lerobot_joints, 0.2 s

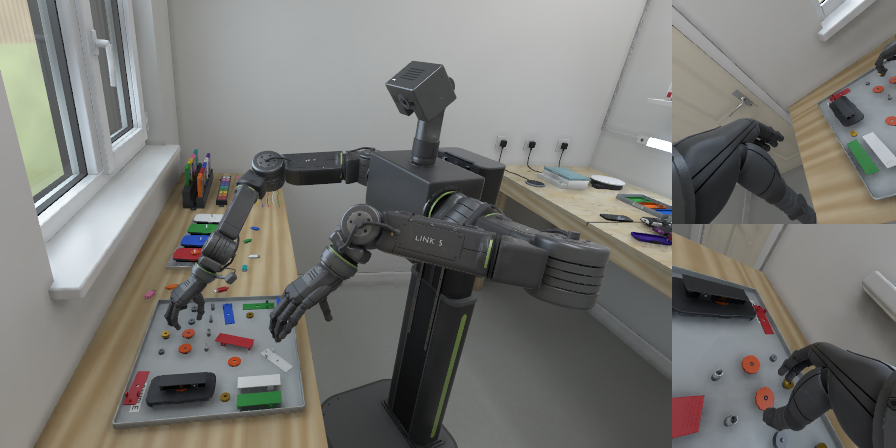R joints 87 24 -117 77 -123 37 -118, 636 -89 856, 0 0 -100, 97 26 0, 43, tips 12 12 104, 20 67 105, 5 67 105, -8 34 55, -18 33 50. L joints 133 71 -125 126 74 -66 58, 476 273 1082, 0 0 -100, -100 0 0, 81, tips 13 10 103, 18 -89 104, 3 -90 105, -11 -90 102, -24 -88 86. Torso joints 733. Base. Camera 692 779 1525, -42 -81 -42, -90 43 8
{"right_j1.pos": 87.4, "right_j2.pos": 24.3, "right_j3.pos": -116.8, "right_j4.pos": 76.6, "right_j5.pos": -122.5, "right_j6.pos": 37.0, "right_j7.pos": -118.5, "right_grip.pos": 53, "right_thumb_x.pos": 12.3, "right_thumb_y.pos": 11.6, "right_thumb_z.pos": 104.3, "right_index_x.pos": 19.5, "right_index_y.pos": 67.1, "right_index_z.pos": 105.1, "right_middle_x.pos": 4.9, "right_middle_y.pos": 67.2, "right_middle_z.pos": 105.3, "right_ring_x.pos": -8.4, "right_ring_y.pos": 34.3, "right_ring_z.pos": 55.3, "right_little_x.pos": -18.3, "right_little_y.pos": 32.9, "right_little_z.pos": 49.7, "left_j1.pos": 133.3, "left_j2.pos": 71.2, "left_j3.pos": -124.8, "left_j4.pos": 126.4, "left_j5.pos": 73.6, "left_j6.pos": -65.8, "left_j7.pos": 58.2, "left_grip.pos": 100, "left_thumb_x.pos": 12.6, "left_thumb_y.pos": 10.3, "left_thumb_z.pos": 103.3, "left_index_x.pos": 17.7, "left_index_y.pos": -89.0, "left_index_z.pos": 104.3, "left_middle_x.pos": 3.3, "left_middle_y.pos": -89.5, "left_middle_z.pos": 105.2, "left_ring_x.pos": -10.5, "left_ring_y.pos": -90.1, "left_ring_z.pos": 102.1, "left_little_x.pos": -23.7, "left_little_y.pos": -87.9, "left_little_z.pos": 85.7, "t1.pos": 732.8, "forward.pos": 0.0, "left.pos": 0.0, "turn_left.pos": 0.0}

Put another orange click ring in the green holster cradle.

{"right_j1.pos": 86.4, "right_j2.pos": 23.9, "right_j3.pos": -116.9, "right_j4.pos": 75.9, "right_j5.pos": -123.6, "right_j6.pos": 36.4, "right_j7.pos": -117.8, "right_grip.pos": 53, "right_thumb_x.pos": 12.4, "right_thumb_y.pos": 12.2, "right_thumb_z.pos": 104.3, "right_index_x.pos": 19.5, "right_index_y.pos": 67.2, "right_index_z.pos": 105.1, "right_middle_x.pos": 4.9, "right_middle_y.pos": 67.3, "right_middle_z.pos": 105.3, "right_ring_x.pos": -8.4, "right_ring_y.pos": 34.4, "right_ring_z.pos": 55.3, "right_little_x.pos": -18.1, "right_little_y.pos": 32.9, "right_little_z.pos": 49.6, "left_j1.pos": 133.3, "left_j2.pos": 71.2, "left_j3.pos": -124.8, "left_j4.pos": 126.3, "left_j5.pos": 73.6, "left_j6.pos": -65.8, "left_j7.pos": 58.2, "left_grip.pos": 100, "left_thumb_x.pos": 12.6, "left_thumb_y.pos": 10.3, "left_thumb_z.pos": 103.3, "left_index_x.pos": 17.7, "left_index_y.pos": -89.0, "left_index_z.pos": 104.3, "left_middle_x.pos": 3.3, "left_middle_y.pos": -89.5, "left_middle_z.pos": 105.2, "left_ring_x.pos": -10.5, "left_ring_y.pos": -90.1, "left_ring_z.pos": 102.1, "left_little_x.pos": -23.7, "left_little_y.pos": -87.9, "left_little_z.pos": 85.7, "t1.pos": 732.7, "forward.pos": 0.0, "left.pos": 0.0, "turn_left.pos": 0.0}
